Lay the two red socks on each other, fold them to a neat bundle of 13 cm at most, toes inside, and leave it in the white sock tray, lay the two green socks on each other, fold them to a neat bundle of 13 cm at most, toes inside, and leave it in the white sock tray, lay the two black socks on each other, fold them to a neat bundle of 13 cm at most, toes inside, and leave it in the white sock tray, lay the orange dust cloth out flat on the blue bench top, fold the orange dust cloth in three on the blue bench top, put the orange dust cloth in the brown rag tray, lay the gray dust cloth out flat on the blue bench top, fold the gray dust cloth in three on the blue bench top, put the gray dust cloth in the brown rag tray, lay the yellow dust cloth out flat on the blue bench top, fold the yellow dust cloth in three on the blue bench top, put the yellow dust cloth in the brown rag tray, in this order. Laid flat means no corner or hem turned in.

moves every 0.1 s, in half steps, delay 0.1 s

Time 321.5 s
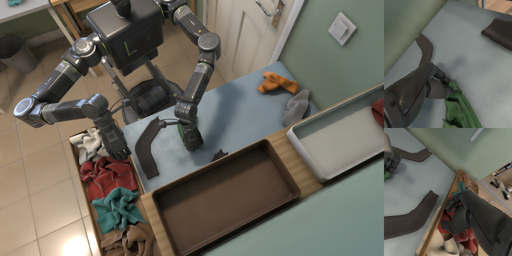C567 R426726329500600500544500410030t515524624i521569625m504570625r488570621l472572609e339700358 L489755341494598520471479593000t516463626i520448626m508449627r487453622l472451609e513696429

L499486506494500497500
L499478510490502497500
L499474512488502497500
L499472514486502497500
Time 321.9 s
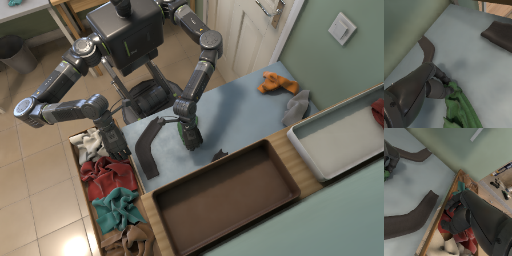C567 R426726328500600500544500410030t515524624i521569625m504570625r488570621l472572609e339700358 L489753342495599516471484594000t516463626i520448626m508449627r487453622l472451609e515695431

L496472516486504497500
L498474518486504497500
L496476522484506496500
L495476524484506496500
